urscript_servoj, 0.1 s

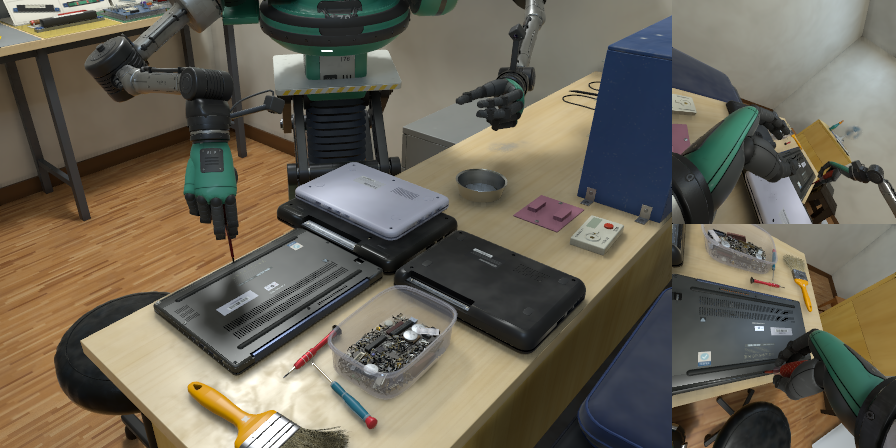R joints 48 51 -45 106 44 -79 37, 531 -234 88, -16 -5 -99, 99 4 -16, 9, tips 15 33 124, 23 58 125, 5 56 125, -10 43 56, -22 42 51. L joints -66 59 31 137 41 22 95, 362 211 207, 37 -93 -2, -93 -36 -3, 42, tips 15 -18 124, 23 -75 126, 6 -75 125, -10 -40 66, -21 -39 60. Torso joints 228. Base. Camera 1373 -137 584, -85 8 -51, 11 99 -2
servoj([0.8416, 0.8877, -0.7776, 1.8471, 0.7701, -1.3839, 0.6531]) # right
rq_move(230) # right
set_thumb([0.015, 0.033, 0.124]) # right
set_index([0.023, 0.058, 0.125]) # right
set_middle([0.005, 0.056, 0.125]) # right
set_ring([-0.010, 0.043, 0.056]) # right
set_little([-0.022, 0.042, 0.051]) # right
servoj([-1.1540, 1.0228, 0.5442, 2.3995, 0.7172, 0.3872, 1.6534]) # left
rq_move(144) # left
set_thumb([0.015, -0.018, 0.124]) # left
set_index([0.023, -0.075, 0.126]) # left
set_middle([0.006, -0.075, 0.125]) # left
set_ring([-0.010, -0.040, 0.066]) # left
set_little([-0.021, -0.039, 0.060]) # left
set_torso([0.228])
set_base([0.000, 0.000, 0.0000])

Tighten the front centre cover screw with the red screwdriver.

servoj([0.8411, 0.8158, -0.7796, 1.8429, 0.6216, -1.5560, 0.9882]) # right
rq_move(253) # right
set_thumb([0.018, 0.049, 0.118]) # right
set_index([0.022, 0.049, 0.122]) # right
set_middle([0.006, 0.053, 0.124]) # right
set_ring([-0.010, 0.044, 0.056]) # right
set_little([-0.021, 0.042, 0.050]) # right
servoj([-1.1513, 1.0237, 0.5431, 2.3993, 0.7185, 0.3852, 1.6529]) # left
rq_move(143) # left
set_thumb([0.015, -0.018, 0.125]) # left
set_ring([-0.010, -0.041, 0.066]) # left
